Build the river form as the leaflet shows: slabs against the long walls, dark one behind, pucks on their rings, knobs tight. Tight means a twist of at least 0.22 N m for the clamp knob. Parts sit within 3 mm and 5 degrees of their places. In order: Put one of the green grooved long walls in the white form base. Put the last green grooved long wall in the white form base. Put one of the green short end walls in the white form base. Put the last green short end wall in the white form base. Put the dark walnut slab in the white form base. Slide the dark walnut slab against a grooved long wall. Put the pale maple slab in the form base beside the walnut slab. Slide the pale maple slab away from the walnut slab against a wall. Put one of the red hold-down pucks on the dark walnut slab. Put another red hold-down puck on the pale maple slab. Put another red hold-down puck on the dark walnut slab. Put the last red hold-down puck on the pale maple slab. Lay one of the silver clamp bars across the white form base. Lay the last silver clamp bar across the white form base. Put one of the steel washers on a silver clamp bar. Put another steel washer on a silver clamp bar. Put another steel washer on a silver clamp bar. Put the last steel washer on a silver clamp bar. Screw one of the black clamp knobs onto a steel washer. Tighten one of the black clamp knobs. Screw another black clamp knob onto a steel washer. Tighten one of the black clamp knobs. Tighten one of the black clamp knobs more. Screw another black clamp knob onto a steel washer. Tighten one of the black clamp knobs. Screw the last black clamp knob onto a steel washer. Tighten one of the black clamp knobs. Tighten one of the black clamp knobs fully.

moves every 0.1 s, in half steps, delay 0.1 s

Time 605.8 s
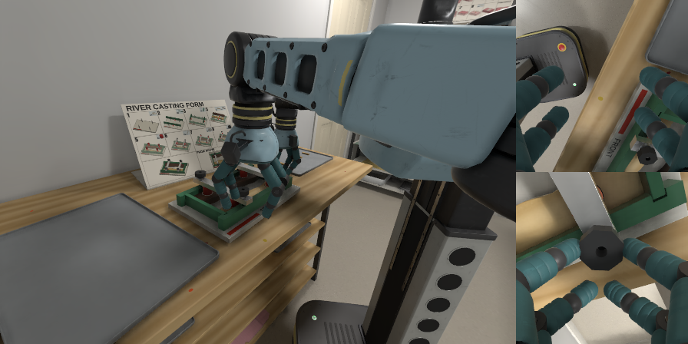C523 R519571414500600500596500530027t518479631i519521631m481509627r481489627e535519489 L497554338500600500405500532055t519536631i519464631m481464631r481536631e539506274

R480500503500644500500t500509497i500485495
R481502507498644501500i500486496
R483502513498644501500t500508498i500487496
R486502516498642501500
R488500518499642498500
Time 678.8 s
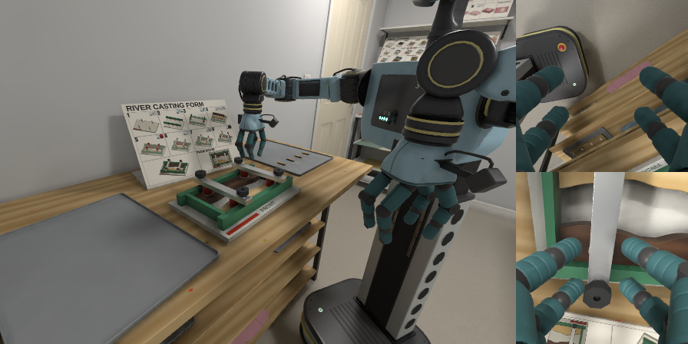C523 R496564434499600500464500407029t519477631i519522631m481523631r481477631e528517504 L555554323500600500402500483055t519536631i519464631m481464631r481536631e622506287

R537500475500364500500
R535500476500364500500
R535498476502364499500
R536498474502364499500e488496485
R536498474500364500500
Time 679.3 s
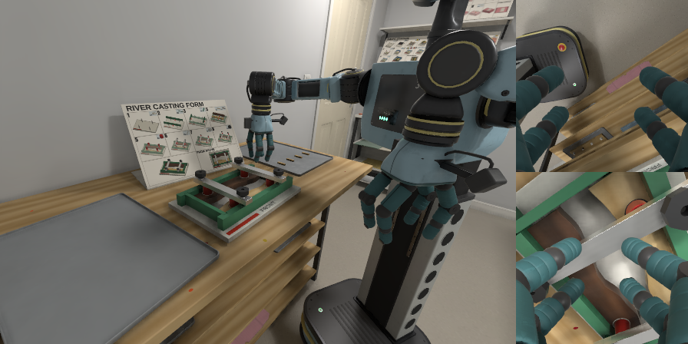C523 R503564429500600500553500415029t519477631i519522631m481523631r481477631e527518502 L555554323500600500402500483055t519536631i519464631m481464631r481536631e622506287

R536500474500364500500
R537498475500364500500
R537500475500364500500
R537500475500364500500
R537500475500364500500
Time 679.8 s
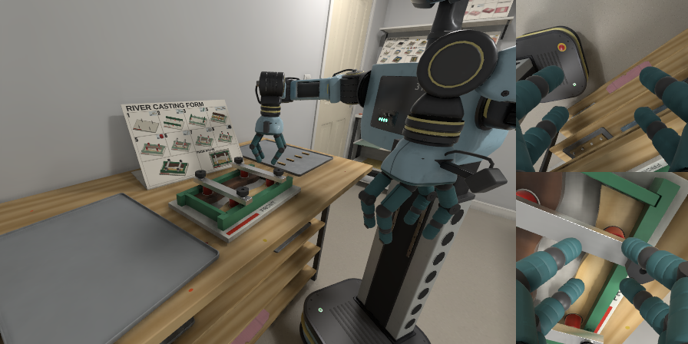C523 R510564424500600500600500493029t519477631i519522631m481523631r481477631e525518499 L555554323500600500402500483055t519536631i519464631m481464631r481536631e622506287

R535498476500366500500
R535498476500366500500e490500478
R532498479500380500500e490498480
R526500482500404500500e492496486
R518500489500434500500
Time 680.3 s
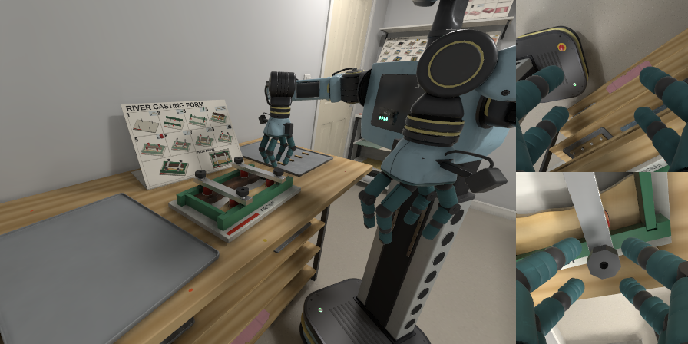C523 R516564419500600500571500571029t519477631i519522631m481523631r481477631e523518495 L555554323500600500402500483055t519536631i519464631m481464631r481536631e622506287

hold
hold
hold
R502500501
hold
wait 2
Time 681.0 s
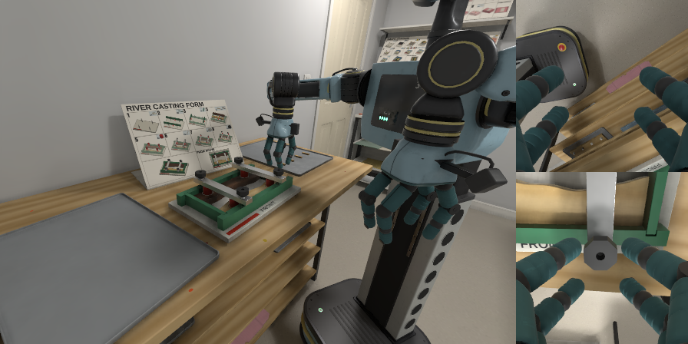C523 R517564418500600500559500581029t519477631i519522631m481523631r481477631e522518494 L555554323500600500402500483055t519536631i519464631m481464631r481536631e622506287

hold
R502502501
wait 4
R500508500
R501518498
R501528498500502500500
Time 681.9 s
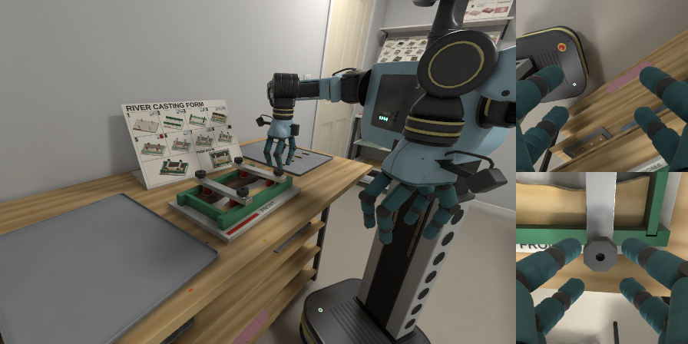C523 R517565418500600500559500581029t519477631i519522631m481523631r481477631e522518494 L555554323500600500402500483055t519536631i519464631m481464631r481536631e622506287

R502532499
R502530501
R502526501t500506500i500494500m500494500r500506500
R502518501498500501500
Rt500506500i500494500m500494500r500506500
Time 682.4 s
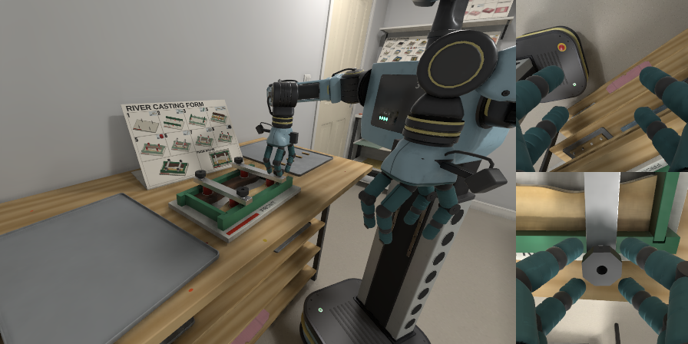C523 R517571418500600500560500580021t519482631i519519631m481519631r481481631e523520494 L555554323500600500402500483055t519536631i519464631m481464631r481536631e622506287

Rt500505500i500494500m500494500r500506500
Rt500504498i500494498m500494498r500506498
Rt500511496i500484494m500484494r500516494
Rt500501500i500499500m500499500r500501500
Rt500501500i500497499m500497499r500503499
